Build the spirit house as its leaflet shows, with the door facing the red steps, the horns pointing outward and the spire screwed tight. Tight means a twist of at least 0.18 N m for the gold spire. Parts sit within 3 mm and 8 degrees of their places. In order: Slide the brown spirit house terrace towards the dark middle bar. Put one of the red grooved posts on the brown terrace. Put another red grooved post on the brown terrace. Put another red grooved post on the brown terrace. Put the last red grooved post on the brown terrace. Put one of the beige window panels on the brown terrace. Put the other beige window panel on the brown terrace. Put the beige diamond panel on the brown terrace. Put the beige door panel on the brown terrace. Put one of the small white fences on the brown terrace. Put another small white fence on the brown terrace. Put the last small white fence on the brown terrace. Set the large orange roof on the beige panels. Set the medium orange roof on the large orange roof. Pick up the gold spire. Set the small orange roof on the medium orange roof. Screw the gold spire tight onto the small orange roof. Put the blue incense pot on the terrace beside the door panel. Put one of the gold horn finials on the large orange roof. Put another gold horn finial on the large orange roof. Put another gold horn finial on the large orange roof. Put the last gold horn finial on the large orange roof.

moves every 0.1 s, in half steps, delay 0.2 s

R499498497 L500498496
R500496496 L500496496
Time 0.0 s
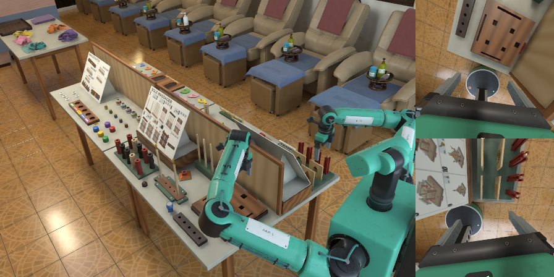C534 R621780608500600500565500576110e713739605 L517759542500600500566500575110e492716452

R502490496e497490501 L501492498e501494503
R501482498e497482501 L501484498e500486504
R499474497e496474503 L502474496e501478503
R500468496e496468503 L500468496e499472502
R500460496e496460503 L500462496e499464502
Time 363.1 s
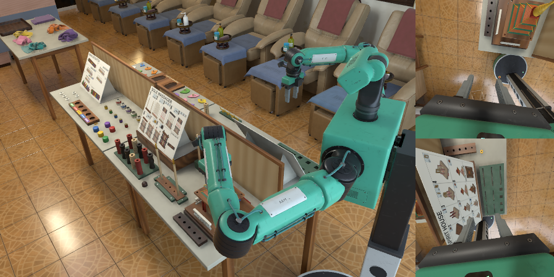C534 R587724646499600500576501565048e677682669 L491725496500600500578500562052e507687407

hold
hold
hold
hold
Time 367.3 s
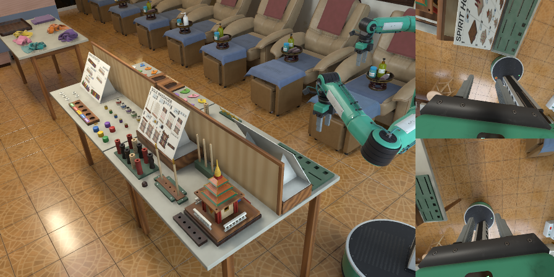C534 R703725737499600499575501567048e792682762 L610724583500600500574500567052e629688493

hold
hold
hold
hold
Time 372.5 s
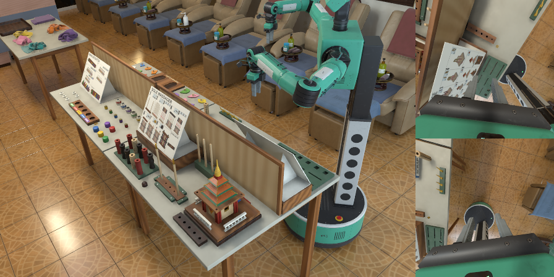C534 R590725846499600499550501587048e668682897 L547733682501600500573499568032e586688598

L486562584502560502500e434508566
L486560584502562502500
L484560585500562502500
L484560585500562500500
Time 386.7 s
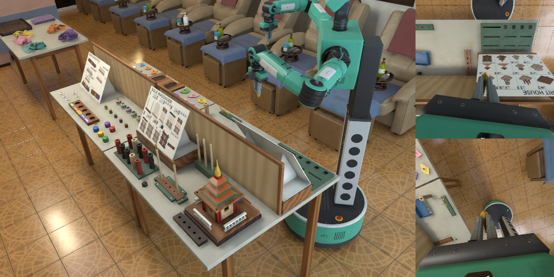C534 R588724846500600500590500544008e665682897 L549724670500600501544501410008e597686591

hold
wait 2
B499501500
B495504499
B489509499
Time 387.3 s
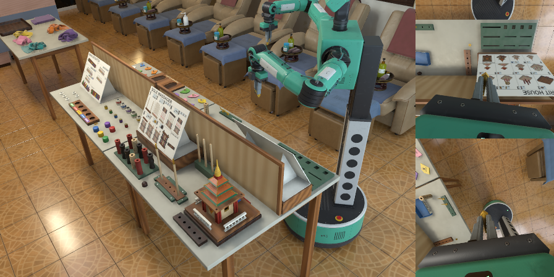C534 R588724846500600500590500544008e665682897 L549724670500600501544500410008e597686591

B483514498
R507494493500500502500 L507498493500500502500 B478519498
B472524497
R503496495 B467528497
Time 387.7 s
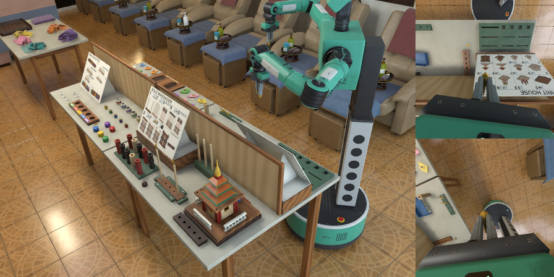C534 R594724840500600499590500543008e671682890 L554724664500600500543500410008e602687585

B463531496
B459535496
B455539495
B451541495
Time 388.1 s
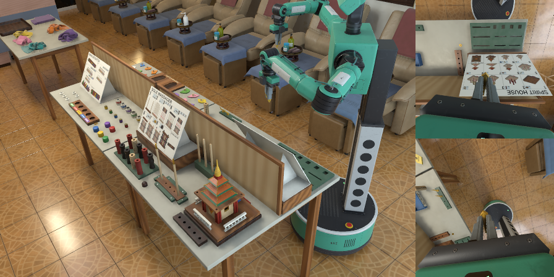C534 R605724827500600500591500542008e685682874 L564724651500600500542500409008e612686569

B449543495
B447545495
B445547495
B444547494
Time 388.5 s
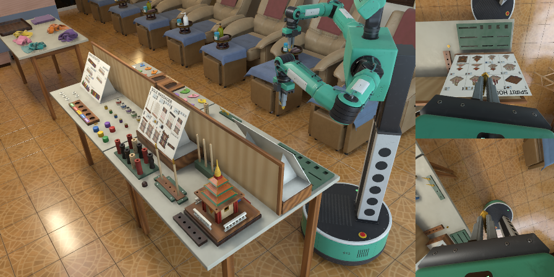C534 R625724803500600500591500541008e704682851 L581724628500600500541500409008e626686548

B444547494
B444547494
B445547495
B447545495
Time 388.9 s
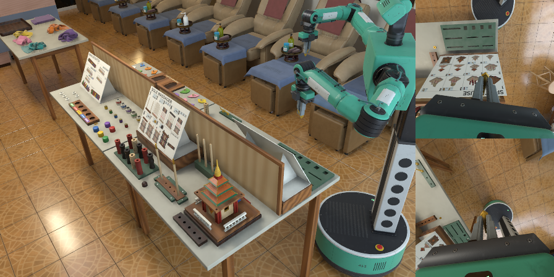C534 R645724779500600500592500539008e725682826 L598724605500600500539501408008e642686524

B449543495
B452541495
L502498501 B455538495
B459534496
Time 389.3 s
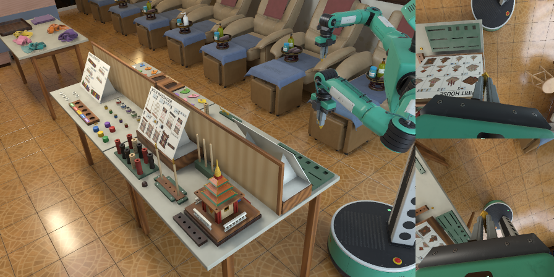C534 R661724758500600500593500538008e743682802 L611724585500600501538501408008e656686501

B463531497
B468527497
B473523497
B479518498
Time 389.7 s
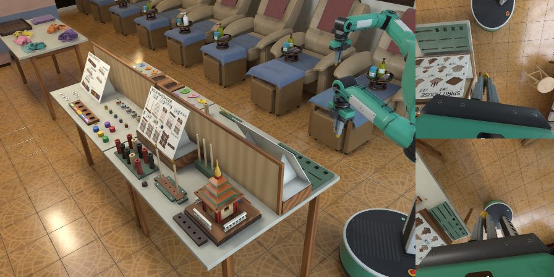C534 R676724739500600500593500537008e757682785 L624724566500600501537501407008e666686485

B484514498
B490509499
hold
hold
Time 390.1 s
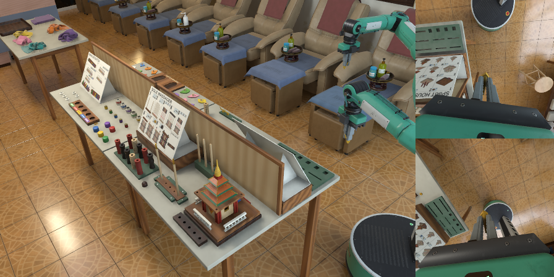C534 R682724731500600500593500536008e763682776 L629724559500600501536501407008e670686477

hold
hold
hold
hold
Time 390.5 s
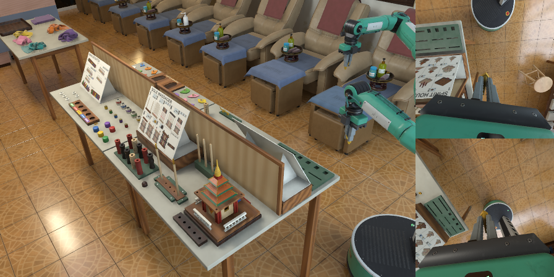C534 R681724732500600500593500536008e763682776 L629724560500600500536500407008e670686477

hold
hold
hold
hold
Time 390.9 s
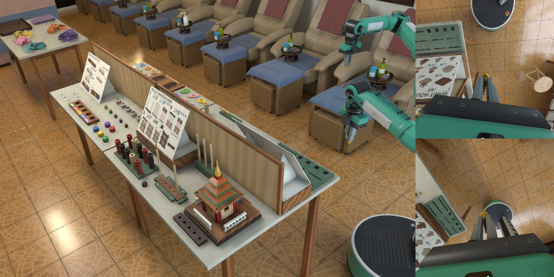C534 R682724731500600500593500536008e763682776 L629724559500600501536501407008e671687477

hold
B501501500
B503505500
B507510499
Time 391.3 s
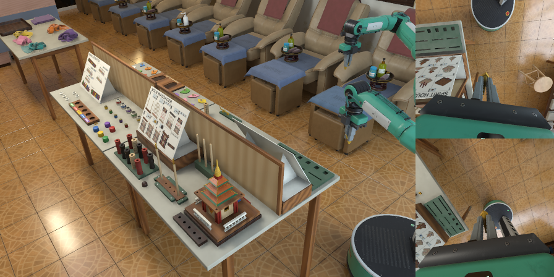C534 R682724732500600500593500536008e763682776 L629724559500600500536500407008e670687477

B511516498
B514522498
B518527498
B522532498
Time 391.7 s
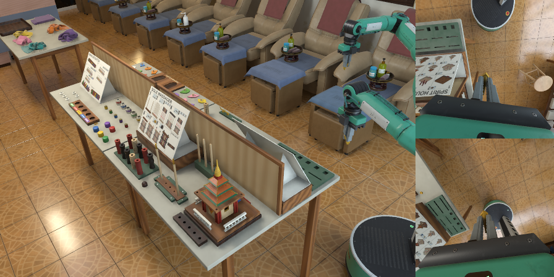C534 R678724729499600499593501536008e757682771 L624724557499600500536500407008e664686472

B525537497
B528542497
B531546496
B534550496
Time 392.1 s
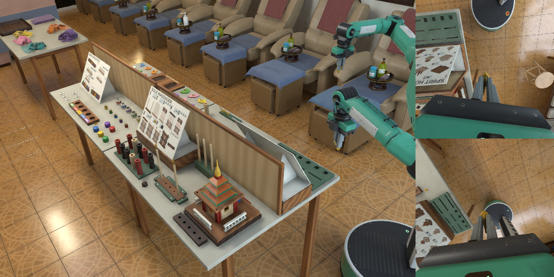C534 R665724718500600500594501535008e744682760 L610724546500600500535500406008e648686462

B536553496
B537555496
B539558495
B540560495
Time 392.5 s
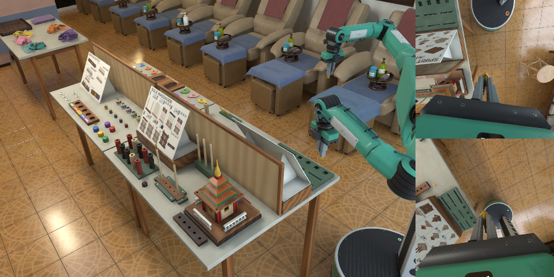C534 R645724703500600500594500534008e725682744 L589724532500600500534500406008e625686446

B541561495
B542561495
B542561495
B541561495
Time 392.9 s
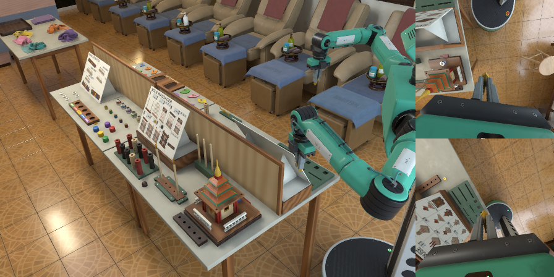C534 R623724685500600500594500533008e703682725 L564724515500600500533501406008e599686429

B541560495
B540559496
B538557496
B536554496
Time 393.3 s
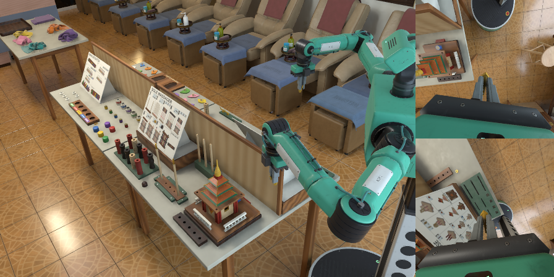C534 R596724666500600500595500531008e680682706 L535724496500600500531501405008e572687412

B534551496
B532547496
B530543496
B527539497
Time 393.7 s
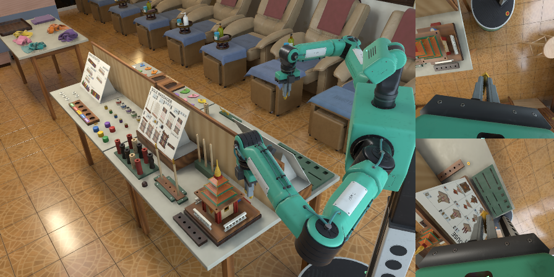C534 R578724653500600500595500530008e660682691 L515724484500600501530501405008e549687398

B523534497
B519529498
B516524498
B512518499
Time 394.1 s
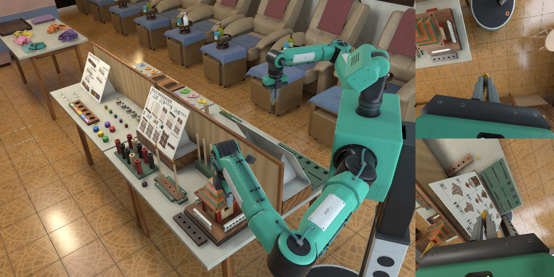C534 R563724642500600500596500529008e647682680 L498725474500600501529501404008e533687388

B508512499
B504507499
hold
hold
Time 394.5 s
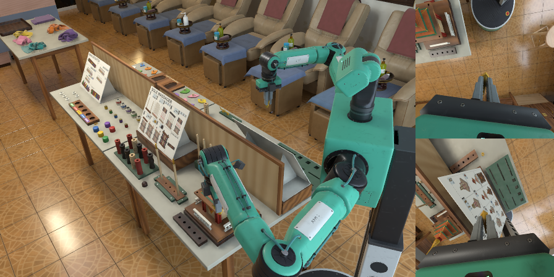C534 R557724638500600500596500529008e642682676 L491724470500600501529501404008e527686385

hold
hold
hold
hold
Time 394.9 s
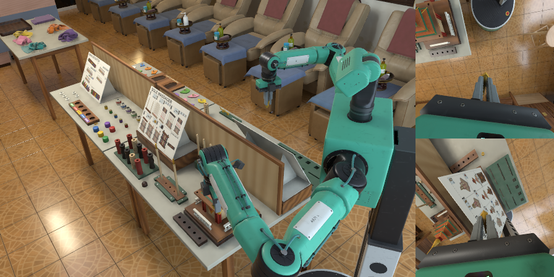C534 R558724638500600500596501529008e642682676 L492724470500600500529500404008e526687385

hold
hold
L499508520500502500500
L491520546500506500500
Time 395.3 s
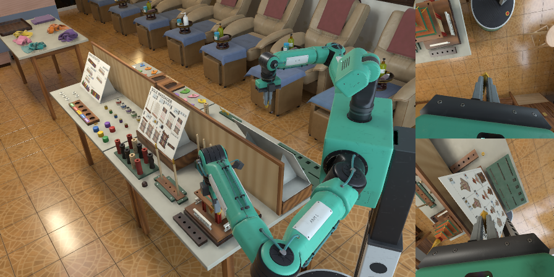C534 R557724638500600500596500529008e642682676 L491724470500600500529500404008e526687385

L484532572500510500500
L478538589500512500500
L479542598501512502500
L479544598501512502500e436494586
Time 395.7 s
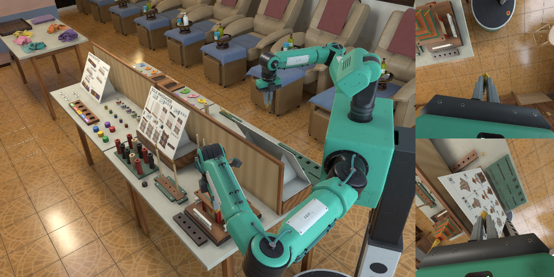C534 R557724638500600500596500529008e642682676 L489729481500600500524500403008e516685395

L480544597501512502500
L479542598501512502500
L479542598503512501500
L478544596503512501500
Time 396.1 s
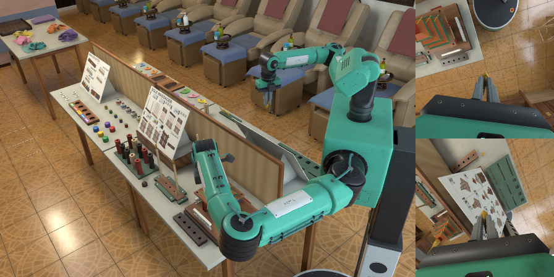C534 R557724638500600500596500529008e642682676 L483740505500600499514499401008e503686414

L478544596501512502500e460512600
L477544598501512502500
L477542598501512502500
L478542596502512499500
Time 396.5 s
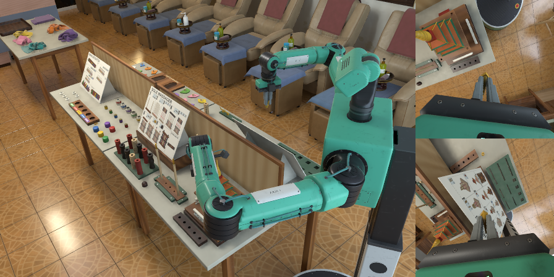C534 R557724638500600500596500529008e642682676 L478750526500600499505499400008e494689434

L478542596503512501500
L476544596501512502500e490526604
L476544596501512502500e495522608
L477544594501512502500
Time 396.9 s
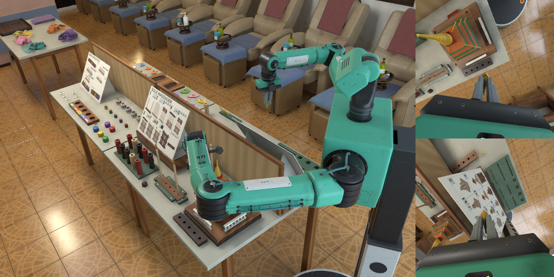C534 R557724638500600500596500529008e642682676 L473758545500600500497500400008e490694456

L476548592501514502500
L480558584501512502500
L484574559503508501500
L489586534e516552554
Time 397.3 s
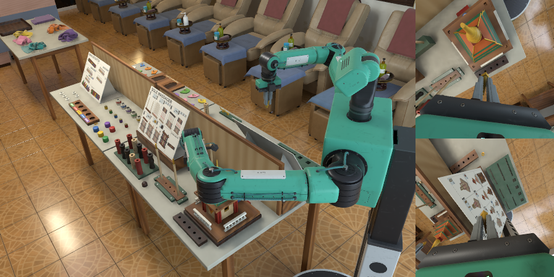C534 R557724638500600500596500529008e642682676 L468769566501600499488499401008e492701478

L493576511e512540532
L497552499501500502500
L500526496
hold
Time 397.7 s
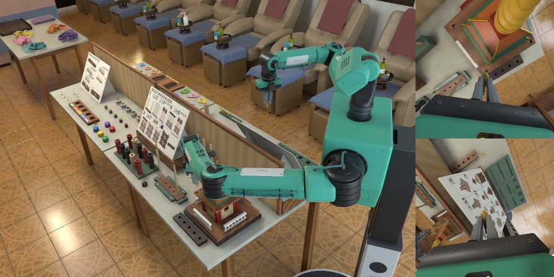C534 R557724638500600500596500529008e642682676 L466786573500600500485500401008e494709486

hold
hold
hold
hold
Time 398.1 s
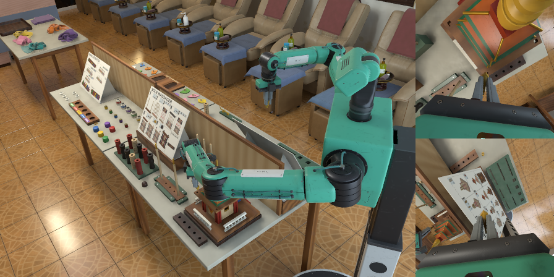C534 R558724638500600500596500529008e642682676 L467788573500600500485500401008e494710486

L500498494
L499498492
hold
L500498496
hold
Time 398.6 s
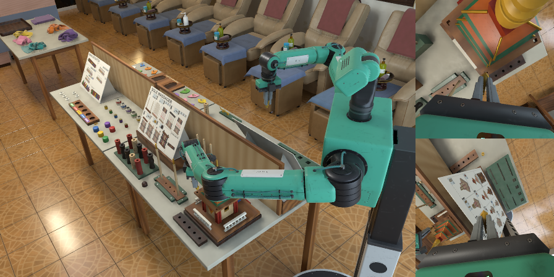C534 R557724638500600500596500529008e642682676 L466788572500600500485500401008e494710485

hold
L501506497
L501516497501500497500
L500520496
L500518496500500500500
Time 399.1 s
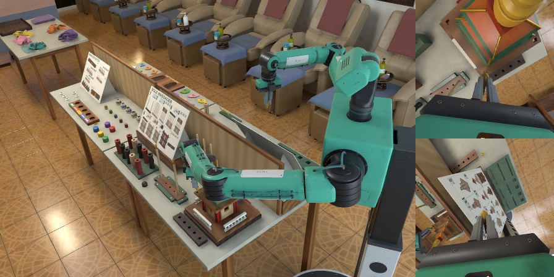C534 R558724638500600500596500529008e642682676 L466790572501600500485500401008e494712485

L501516497
L503514497
L503508497
hold
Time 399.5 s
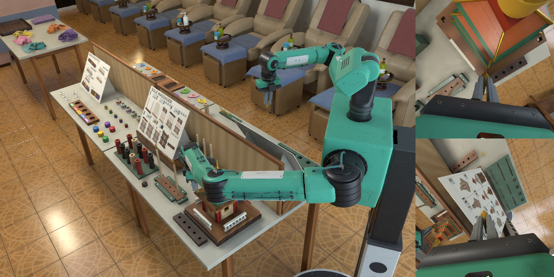C534 R557724638500600500596500529008e642682676 L466793572501600500485500401008e495714486

L501502497
hold
L501498497
hold
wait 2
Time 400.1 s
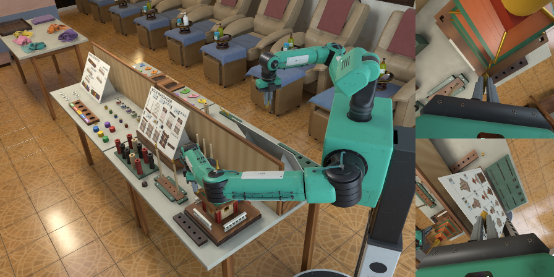C534 R557724638500600500596500529008e642682676 L466793572501600500485500401008e495714486

R490502478500502500500 L501498497501500502518
R473508457500506500500 L501496497
R457516435500508500500 L500478496
R445520420500510500500 L500456494501500497500
R441520411500510500500e396474485 L503430486
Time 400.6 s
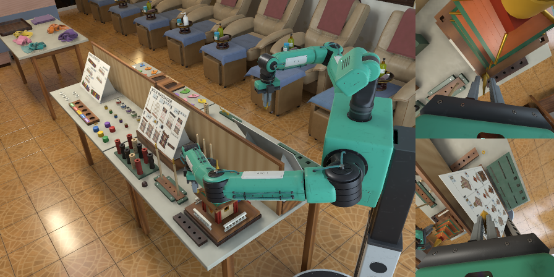C534 R554725633500600500597500526008e633680676 L466793572500600500485500401026e495713486

R441520409501510502500e394472478 L507414474500494500500
R441520409501512502500e394478473 L513420455500470500500
R443520410499512503500e393486465 L519438435500446500500
R441522411498510501500e396490462 L521450420500434500500
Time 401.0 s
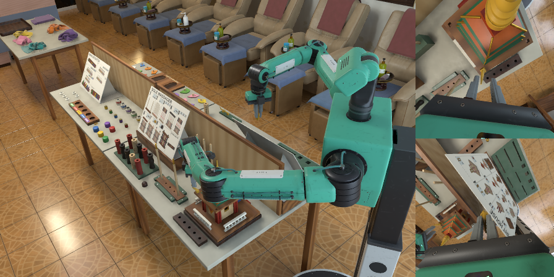C534 R541730615500600500598500519008e611674672 L467778569501600500489500401026e492705477

R439522412500510500500e393494454 L522450411499432498500
R441522411501512502500e398496448 L523450406499432498500
R441520411501512502500e403498444 L525450406499432498500
R441520411499510503500e404502437 L527450405497432499500
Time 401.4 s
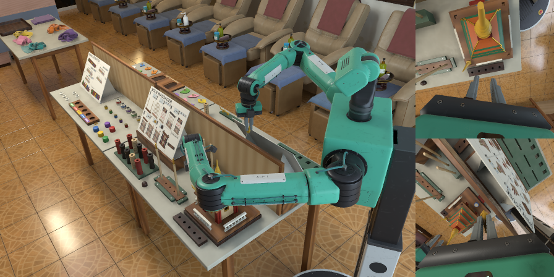C534 R528736596501600500599499511008e589672662 L471767552500600501536501407026e490698458

R442522413498510501500e409506433 L525450407497432499500
R443522415500512500500 L525452407499432498500e517474415
R443524415501512502500 L525452407499432498500e523474413
R443530416499510503500 L525450407499430498500e527476417
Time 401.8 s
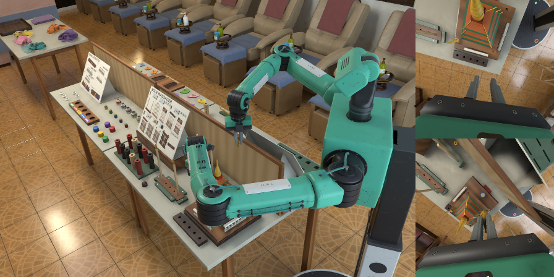C534 R515741578501600500600499502008e570672648 L476757532500600501576500435026e493692437

R447540421499510503500 L525452407497430499500e532484414
R452554428501510502500 L525450407497432499500e536484418
R455568436501508502500 L526450409499432498500e541482421
R459576441498508501500 L526450409499432498500
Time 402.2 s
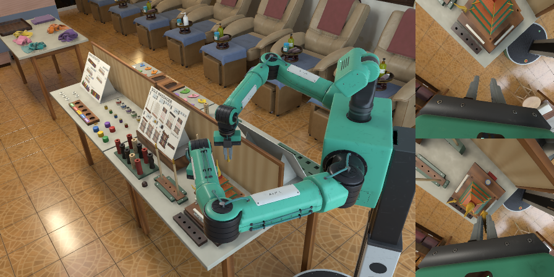C534 R503748560500600500600500494008e555676632 L480747512500600501598500480026e500687418

R460576444498508501500 L524450410497432499500
R464580449501508502500 L524450410497432499500
R468586454501508502500 L527450411499432498500
R478592470 L525450412499432498500
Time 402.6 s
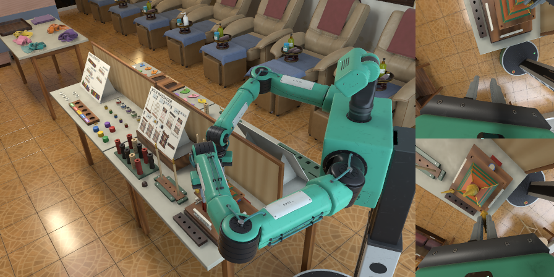C534 R494764546501600500599499488008e546687618 L485736493500600500596500530026e512685400

R488594485 L524452416497436499500
R497576497 L519464435497450499500
R501552504 L514474458500466500500
R501524504 L508486480500482500500
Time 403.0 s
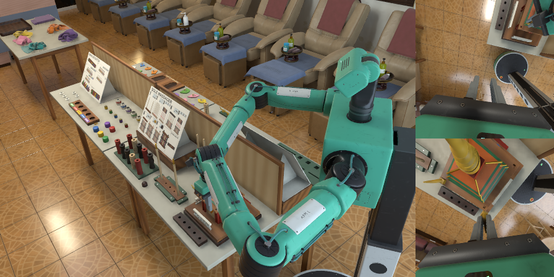C534 R489784540501600500599499485008e542699610 L490727474500600500572500570026e524686387

R503508503
hold
hold
hold
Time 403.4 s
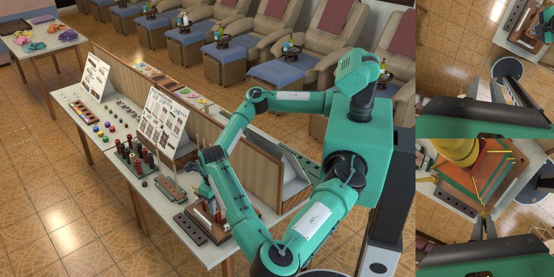C534 R489789540500600500599500485008e542701610 L491725470500600501563499577026e526686385

hold
L505498502
R501496504 L507498506
hold
hold
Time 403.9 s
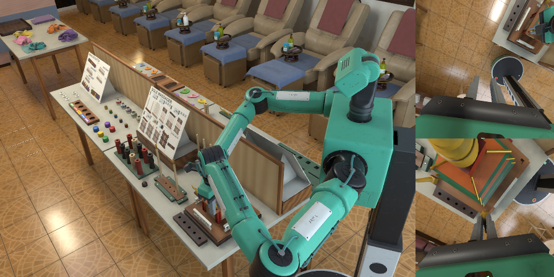C534 R489789540500600500599500485008e542701610 L491725471500600501563499577026e526686385

hold
hold
R505506496503500501500
R506512493
R506516493503500501500
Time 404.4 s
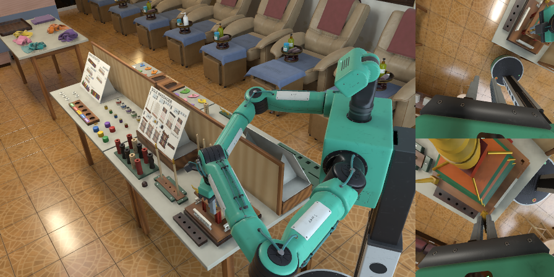C534 R489789540500600501599500485008e542701610 L491725471500600501563499577026e526686385

R504518499
R503520501
R503520503
R503512501
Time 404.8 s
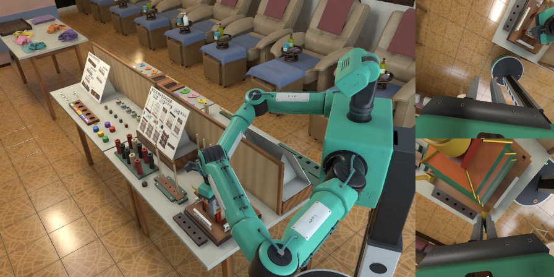C534 R489794539500600502599500485008e542704608 L491725471500600501563499577026e526686385

hold
hold
hold
R503498501
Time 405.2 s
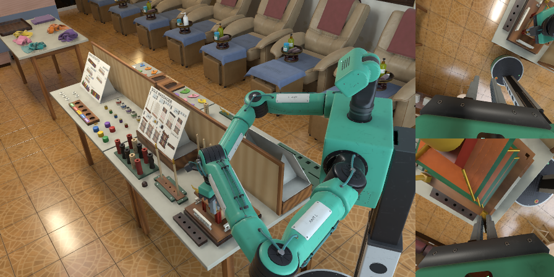C534 R489795539500600502599501485008e542704607 L491725471500600501563499577026e526686385

hold
L503496503
hold
hold
L504498500
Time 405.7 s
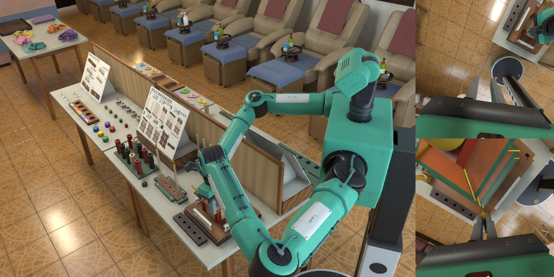C534 R489794539500600502599500485008e542704608 L491725471500600501563499577026e525686386

hold
hold
R503498501500500500518
hold
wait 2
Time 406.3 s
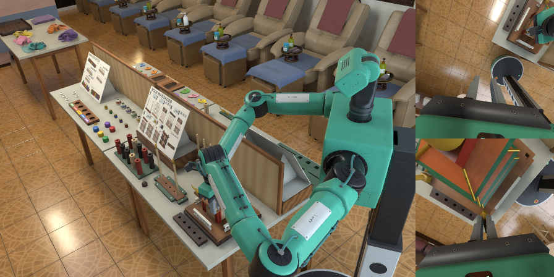C534 R489794539500600502599500485020e542704608 L491725471500600501563499577026e526686385

R504492500
R504474500
R503452503
R507422508
